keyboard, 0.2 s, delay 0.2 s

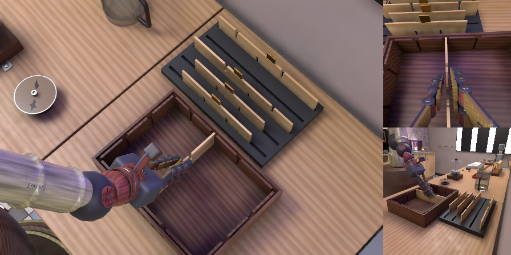R -63 1076 358, 47 77 44, 69 -1 -72, 13. Base. Camera 1148, -3 92 38, 100 3 0

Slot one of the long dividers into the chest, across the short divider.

> d4 r33 w6 q2 z11
